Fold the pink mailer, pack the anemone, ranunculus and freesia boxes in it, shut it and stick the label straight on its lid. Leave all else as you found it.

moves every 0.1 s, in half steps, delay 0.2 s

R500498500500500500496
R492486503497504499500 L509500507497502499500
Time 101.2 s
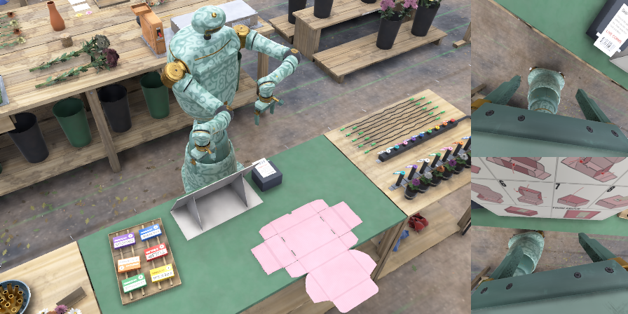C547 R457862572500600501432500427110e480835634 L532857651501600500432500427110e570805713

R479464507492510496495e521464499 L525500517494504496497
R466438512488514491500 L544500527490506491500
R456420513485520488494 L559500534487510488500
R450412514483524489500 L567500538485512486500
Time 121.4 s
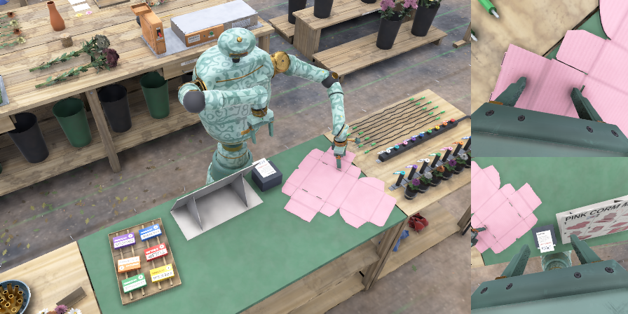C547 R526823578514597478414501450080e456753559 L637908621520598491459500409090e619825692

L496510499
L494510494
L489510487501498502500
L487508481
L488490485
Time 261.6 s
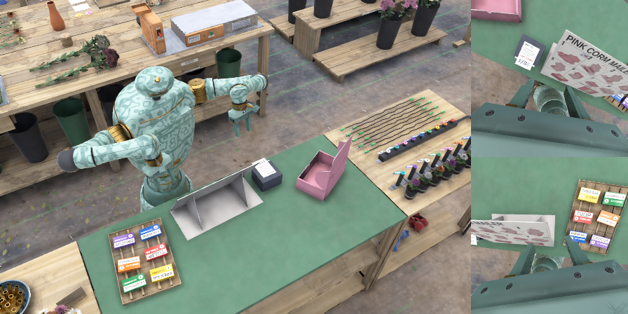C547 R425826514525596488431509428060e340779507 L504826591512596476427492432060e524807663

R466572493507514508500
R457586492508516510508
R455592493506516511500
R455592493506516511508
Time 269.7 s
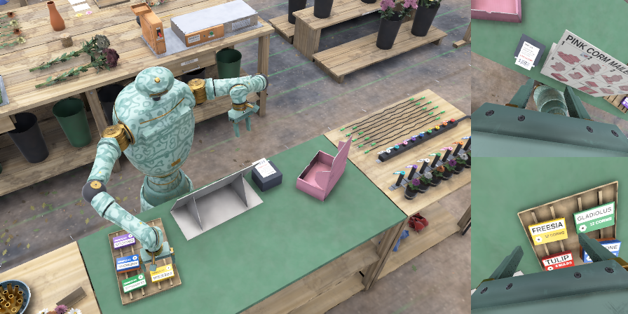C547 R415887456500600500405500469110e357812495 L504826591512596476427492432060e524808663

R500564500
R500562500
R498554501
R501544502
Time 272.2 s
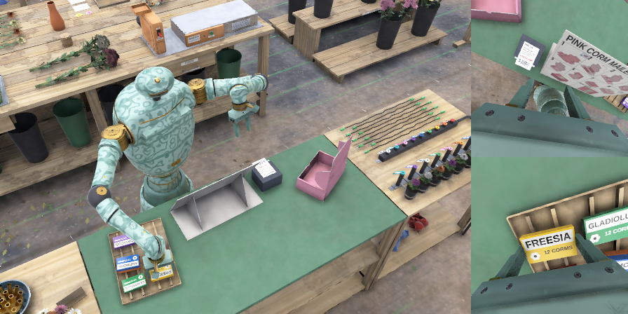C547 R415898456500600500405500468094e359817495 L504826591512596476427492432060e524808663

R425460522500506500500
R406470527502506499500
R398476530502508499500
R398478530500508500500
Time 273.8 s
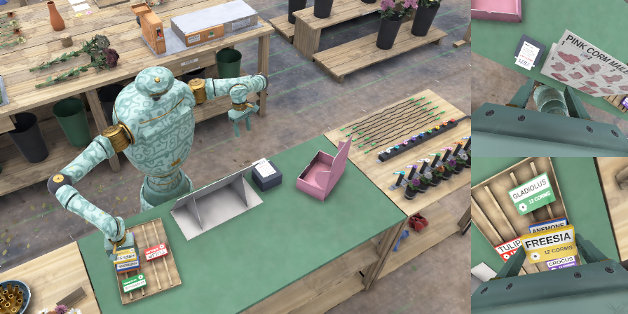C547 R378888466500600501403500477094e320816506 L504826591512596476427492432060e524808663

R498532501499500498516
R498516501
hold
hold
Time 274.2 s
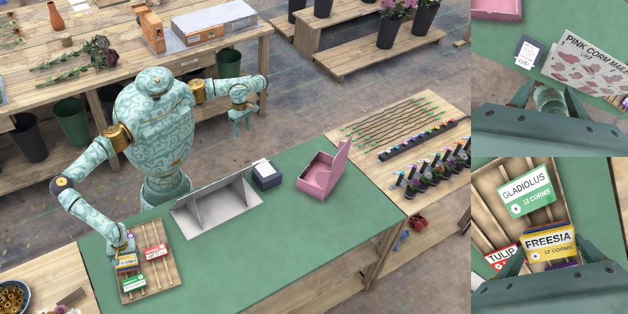C547 R377896466500600500403500477109e321817505 L504826591512596476427492432060e524808663

R498502501
R500516500e509494495
R500528500
R500532500498500501500
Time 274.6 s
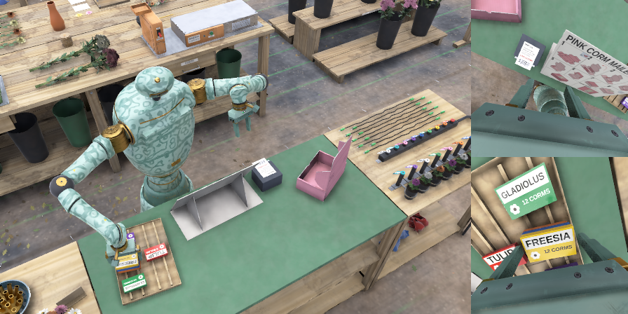C547 R377897466501600500403501477110e322816505 L504826591512596476427492432060e524807663

R499532503
R498520501
R500506500
hold
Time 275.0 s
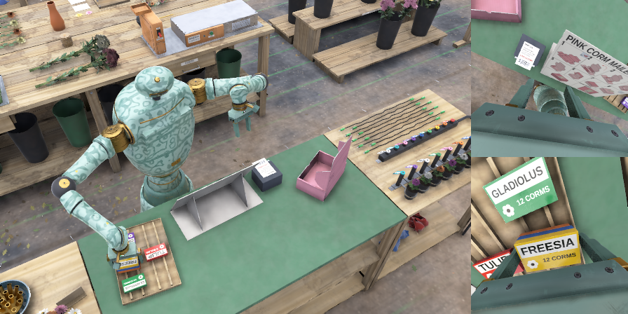C547 R377904466500600500403500477110e324817504 L504826591512596476427492432060e524807663

hold
hold
R500498500500500500496
hold
R500498500500500500496
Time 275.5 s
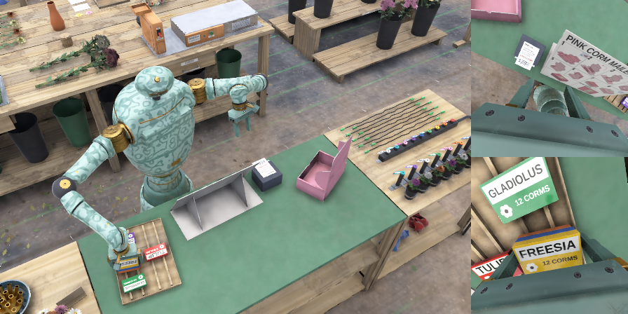C547 R377904466500600500403500477107e324817504 L504826591512596476427492432060e524807663

hold
R498500501500500500496
hold
R499500503500500500496
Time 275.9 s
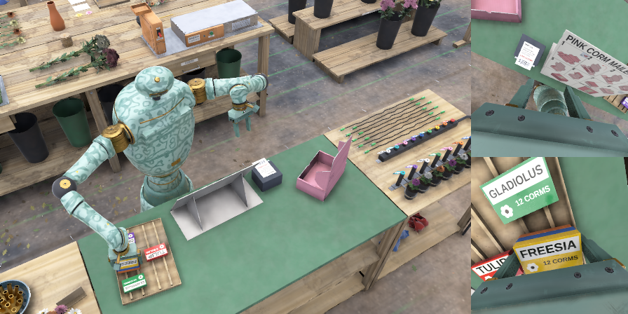C547 R378904466500600500403500477098e324817504 L504826591512596476427492432060e524807663

hold
R500500500500500500496
hold
R500496500
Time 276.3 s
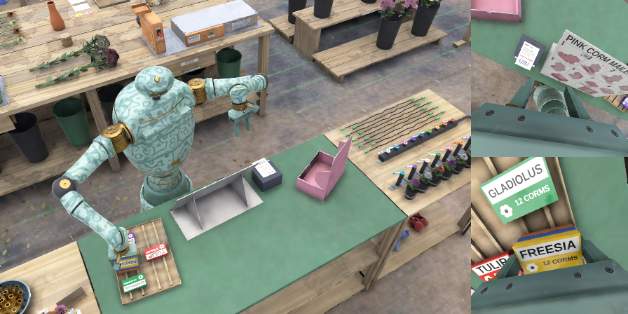C547 R377904466500600500403500477095e324817504 L504826591512596476427492432060e524807663

R500480500500500500506
R500462500
R501448502
R499444503
R500448500
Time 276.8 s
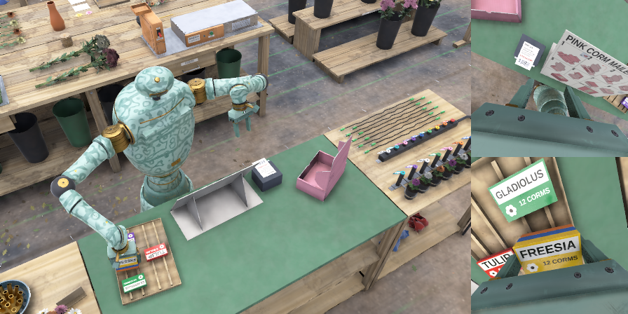C547 R377898466500600500403500477095e322816505 L504826591512596476427492432060e524807663

R500458500
R500476500
hold
hold
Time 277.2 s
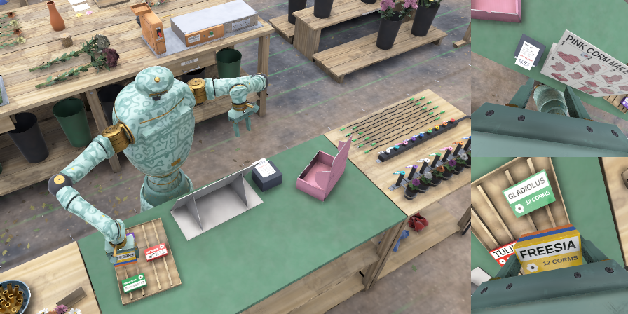C547 R377889466500600500403500477095e320815506 L504826591512596476427492432060e524807663

hold
R509472507
R517444513
R525416517
R528404520
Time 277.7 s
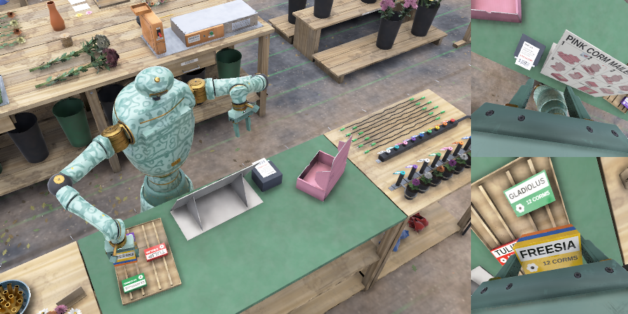C547 R379886467500600500403500477095e320814507 L504826591512596476427492432060e524807663

R531396521
R533396520
R533396520e525462491
R533396520e527454493
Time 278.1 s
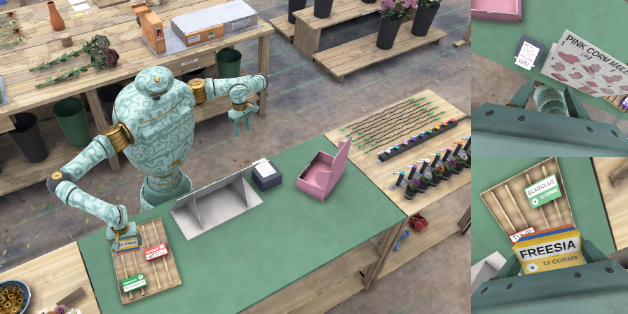C547 R385866471500600499403500477095e321810506 L504826591512596476427492432060e524807663

R536398523
R544402529
R555412536
R566426542
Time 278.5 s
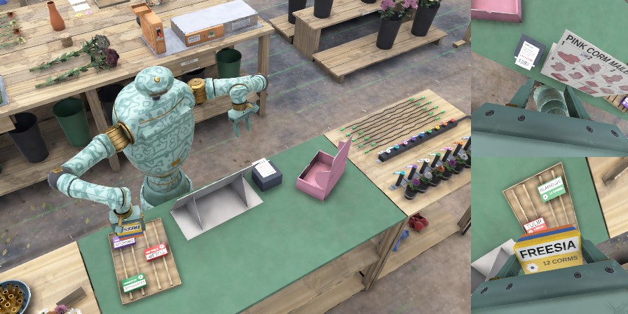C547 R392844475500600500403500477095e327800504 L504826591512596476427492432060e524807663

R577444549
R585460555
R588478558
R589488560
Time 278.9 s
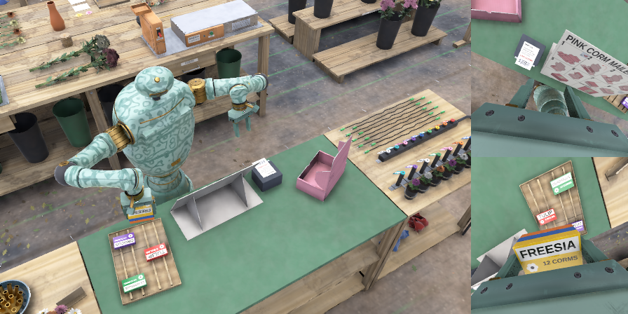C547 R407830485500600500403500477095e340791502 L504826591512596476427492432060e524807663

R591494559
R594496560
R594496560
R594496560
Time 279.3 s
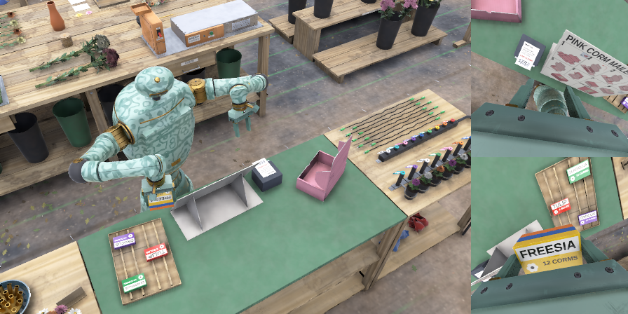C547 R426828497500600500403500477095e357787501 L504826591512596476427492432060e524807663

R593496558
R593496558
R593496558
R594496560
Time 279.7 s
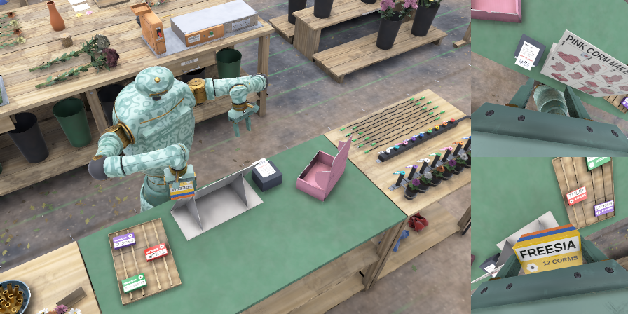C547 R445827510500600500403500477095e377784504 L504826591512596476427492432060e524807663

R594496560
R593496558
R593494558
R592496556497500499500
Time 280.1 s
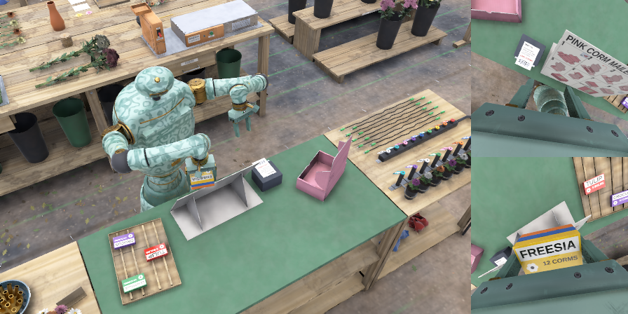C547 R465826523500600501403500477095e397782513 L504826591512596476427492432060e524807663

R593496558
R590496555
R574496546
R554498532
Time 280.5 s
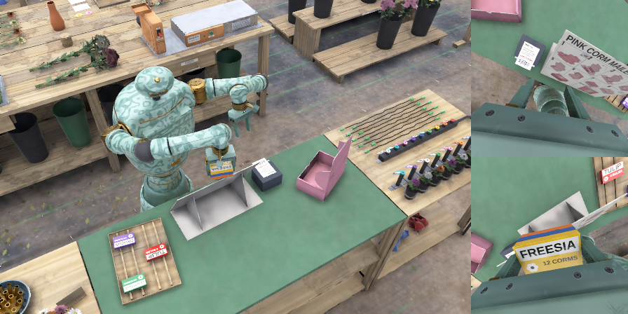C547 R484825535499600500403499477095e416783529 L504826591512596476427492432060e524807663

R529498515
R510498503
hold
R499498498
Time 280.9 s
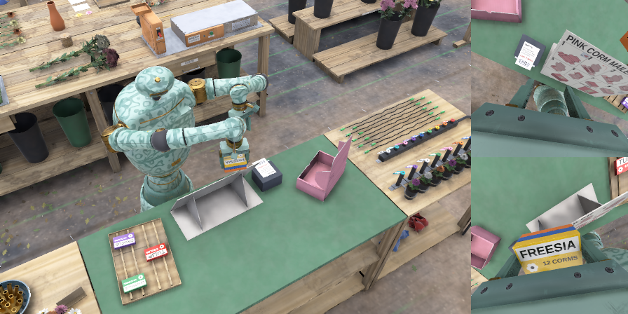C547 R494825541499600500403499477095e423784538 L504826591512596476427492432060e524807663

hold
hold
hold
hold
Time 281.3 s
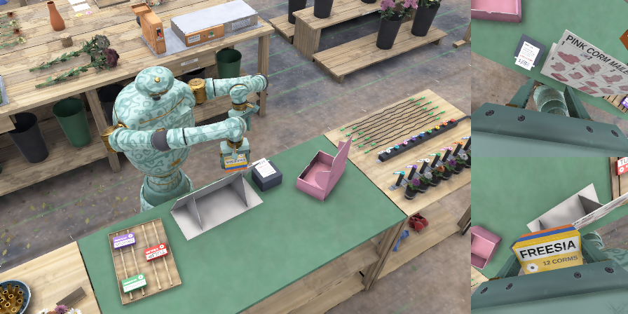C547 R494825541500600500403500477095e423784538 L504826591512596476427492432060e524807663

R496498499 B501501500
R490498497 B501503501
R488498496500502500500 B502504501
R486498496 B503505502
R483498493 B504507502
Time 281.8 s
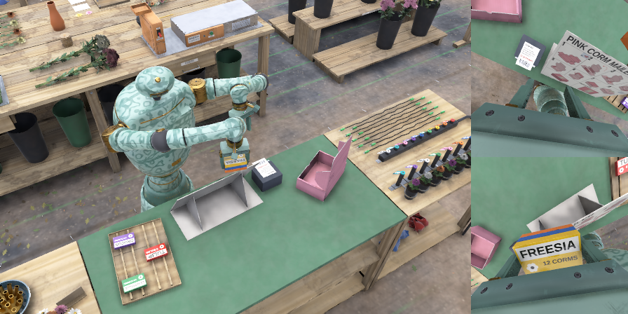C547 R494825541500600500403500477095e423784537 L505826592512596476427492432060e525807663

R478498491 B504508503
R476498492 B504509503
R473498489500502500500 B505510503
R470498487 B506512503
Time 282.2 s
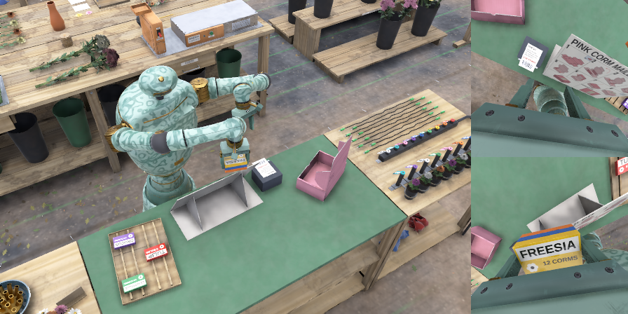C547 R494825541500600500403500477095e423783533 L509826594512596476428492431060e528808665

R468500488 B507513504
R466500487501502502500 B507514504
R463498486 B507514504
R463498486500502500500 B507514504
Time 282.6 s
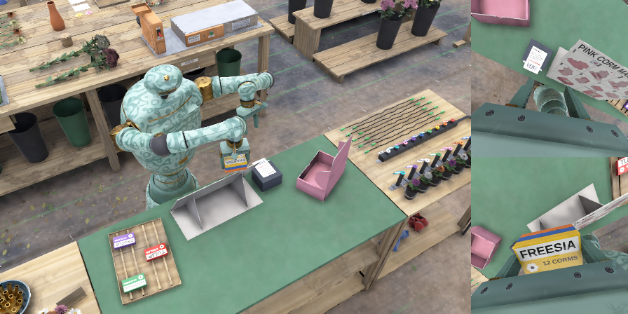C547 R494825541500600500403500477095e423782528 L515826597512596476429492430060e534808669

R461498486 B507514505
R460498484500502500500 B508515505
R460498484 B508516505
R463498486501502502500 B508515504
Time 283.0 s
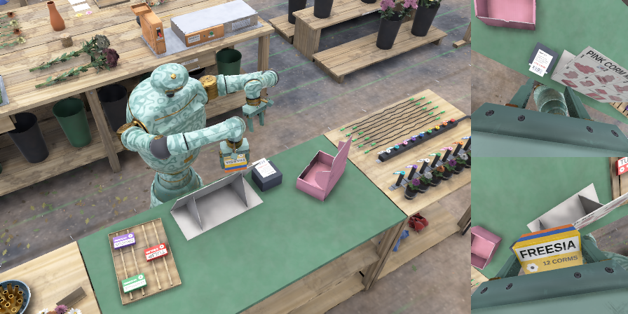C547 R494825541501600500403500477095e424781524 L521826601512596476430492429060e540808673

R463498486e470506475 B507515504
R462498484500502500500 B507515504
R463498486 B507514504
R466498487500502500500 B507513504
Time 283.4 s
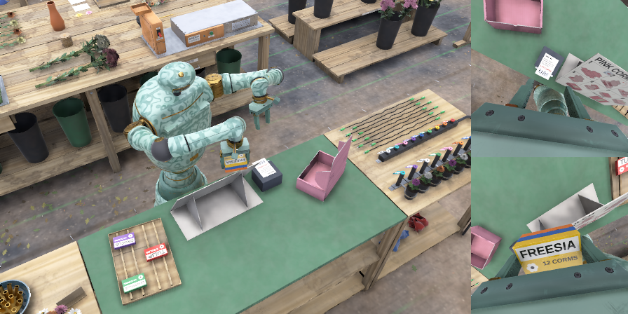C547 R494825541500600500403500477095e425782521 L529826605513596476430492429060e546807677

R467498486 B507513504
R470498487501502502500 B506512504
R473498490 B505511504
R476498492 B505510503
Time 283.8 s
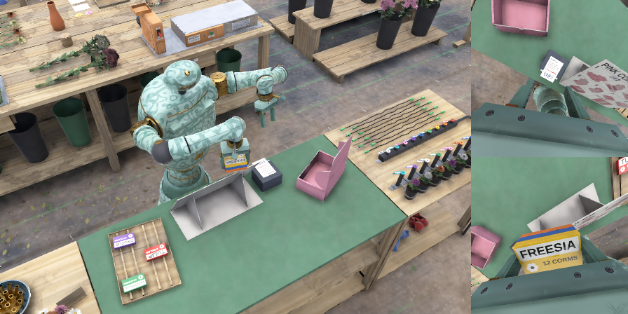C547 R494825541500600500403500477095e426782520 L535826608513596477431492428060e551807681

R476498492500502500500 B505509502
R480498492 B504507502
R485498493 B503505502
R488498496 B502504502
